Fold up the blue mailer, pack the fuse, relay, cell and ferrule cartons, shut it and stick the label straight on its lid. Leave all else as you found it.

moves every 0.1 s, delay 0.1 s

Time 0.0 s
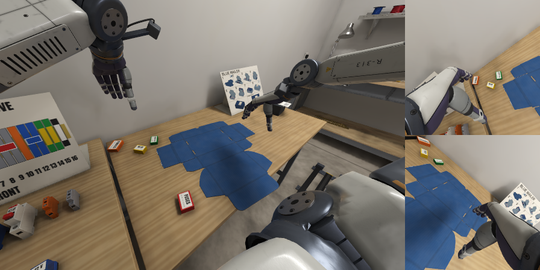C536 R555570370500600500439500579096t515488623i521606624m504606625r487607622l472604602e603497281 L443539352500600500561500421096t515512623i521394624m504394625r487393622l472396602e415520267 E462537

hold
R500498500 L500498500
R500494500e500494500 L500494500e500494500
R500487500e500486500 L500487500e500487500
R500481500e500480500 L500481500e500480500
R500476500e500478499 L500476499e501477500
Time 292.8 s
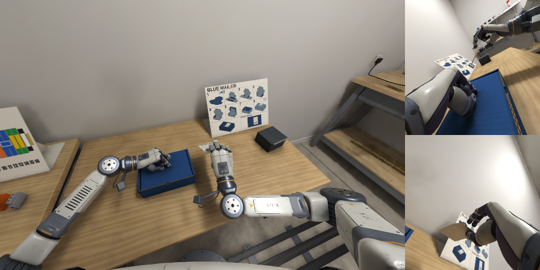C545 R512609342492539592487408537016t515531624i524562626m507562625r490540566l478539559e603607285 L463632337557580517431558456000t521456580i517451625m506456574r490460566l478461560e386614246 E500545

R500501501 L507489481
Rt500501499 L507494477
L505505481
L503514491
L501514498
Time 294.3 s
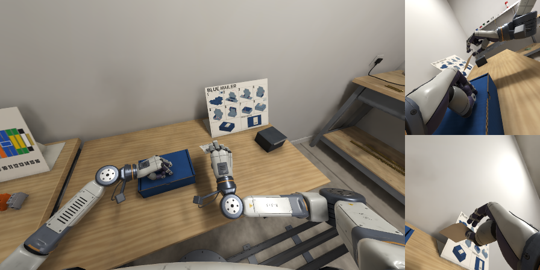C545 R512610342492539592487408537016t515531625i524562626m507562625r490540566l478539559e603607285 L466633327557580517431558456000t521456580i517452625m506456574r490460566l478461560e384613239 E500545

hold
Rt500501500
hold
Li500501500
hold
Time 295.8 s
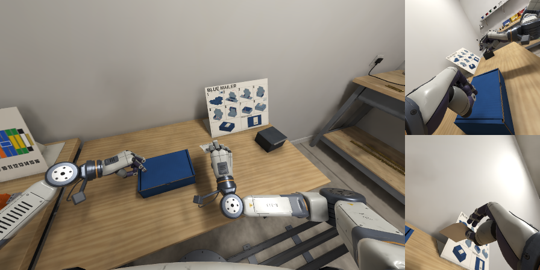C545 R512610342492539592487408537016t515532625i524562626m507562625r490540566l478539559e603607285 L440618322546587520433548444000t521456580i517452624m506456574r490460566l478461560e370592226 E500545

Rt499499500 L457487492498494505500
Rt500499500 L456487492498494505500
L456487492498493505500e503496482
L457488492498493505500e502495485
L469491494498495504500e502497490
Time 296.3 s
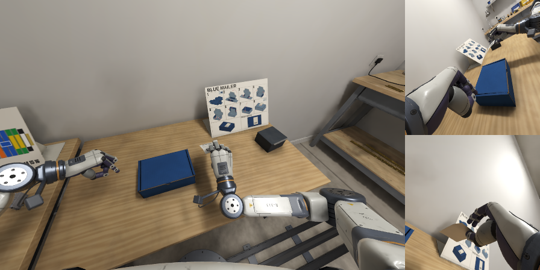C545 R512610342492539592487408537016t514531624i524562626m507562625r490540566l478539559e603607285 L417611318536591522436541435000t521456580i517452624m506456574r490460566l478461560e371589214 E500545

L486496498
Rt501500501
hold
L500500500
Rt500501500
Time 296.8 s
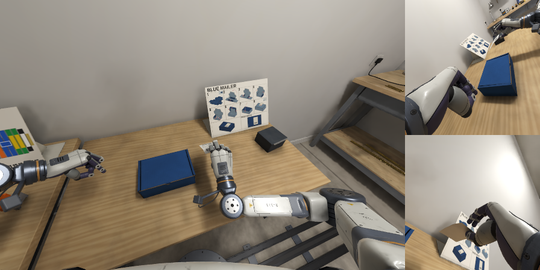C545 R512610342492539592487408537017t515531625i524562626m507562625r490540566l478539559e603607285 L409609316531592522438538431000t521456580i517452624m506456574r490460566l478461560e371588211 E500545

hold
hold
hold
hold
R482500495 L510504508501503497500
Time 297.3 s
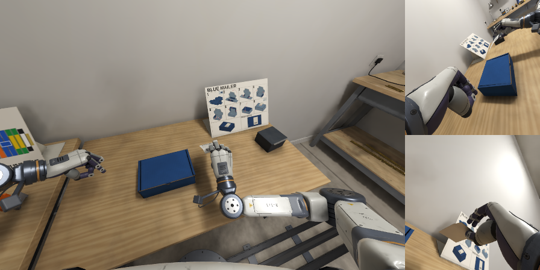C545 R512610342492539592487408537016t515531625i524562626m507562625r490540566l478539559e603607285 L409609316531592522438538431000t521456580i517452624m506456574r490460566l478461560e371588211 E500545

R464501490 L520508517502507495500
R454502488499500501500e457521510 L524510522502508494500
R455502489e456517510 L524510522502508494500
R455501488500499501500e456515507 L525509521503508494500
R456501487500499501500e456514503 L525508521503508494500
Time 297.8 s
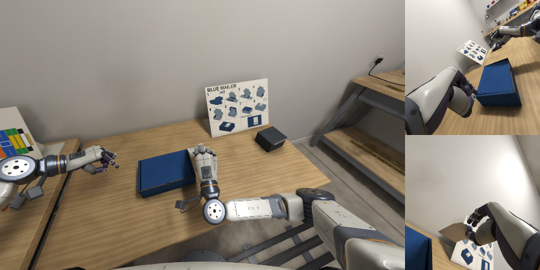C545 R496610338492539592488408538016t515531625i524562626m507562625r490540566l478539559e587614288 L419613324541589520434544439000t521456580i517452624m506456574r490460566l478461560e368588222 E500545

R456503488e456513500 L525509521503508493500
R457507489t500501499e457512498 L524510521503508493500
R457511488e457510496 L524510521502508493500
R461512488e461508494 L524509520502508494500
R475513492 L525508515
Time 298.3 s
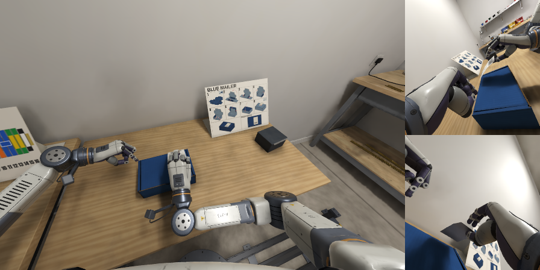C545 R473613331491539592488408538015t515532624i524562626m507562625r490540566l478539559e563621288 L432617335554583517432555452000t521456580i517452624m506456574r490460566l478461560e371595238 E500545

R491515497t500499500 L525508510501502499500
R501514497 L526509508
R503513495 L527509508
R502513494t500499501 L525508508
R501514494 L524507507
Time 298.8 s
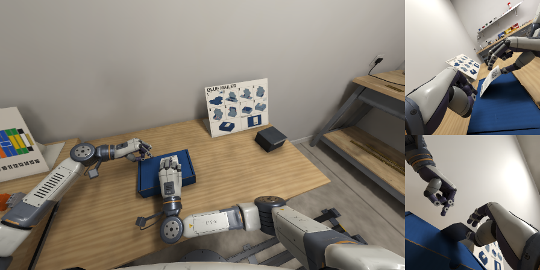C545 R467620328491539592488408538016t515531624i524562626m507562625r490540566l478539559e557623285 L445622341557581516431557456000t521456580i517452624m506456574r490460566l478461560e377603248 E500545

R501512495 L522506505
R502511497 L521505504
R501510498t500501500 L518504504
R501508499 L515503503
R500504499 L509502501
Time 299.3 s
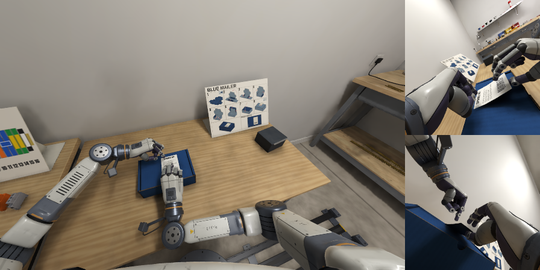C545 R467626326491539592488408538016t515531625i524562626m507562625r490540566l478539559e558625282 L456625344557581516431557456000t521456580i517452624m506456574r490460566l478461560e381608253 E500545

hold
hold
hold
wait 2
Re499498503
Rt499500499
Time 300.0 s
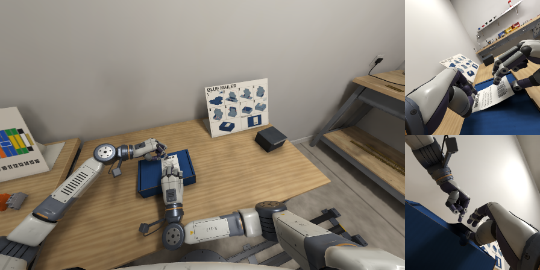C545 R467627326491539592488408538016t515531625i524562626m507562625r490540566l478539559e558625282 L459625344557581516431557456000t521456580i517452624m506456574r490460566l478461560e382608254 E500545

hold
R500500499
hold
hold
hold
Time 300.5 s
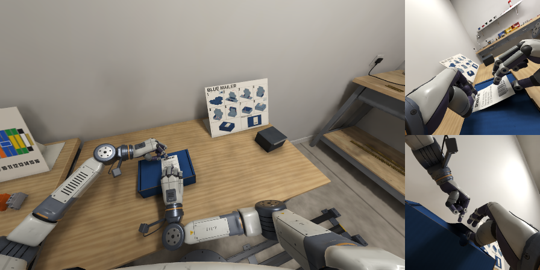C545 R467627326491539592488408538016t514531624i524562626m507562625r490540566l478539559e558625282 L459625344557581516431557456000t521456580i517452624m506456574r490460566l478461560e382608254 E500545

Rt501500501 L503507501
L506515502
L505518501
L502516500
L500512500
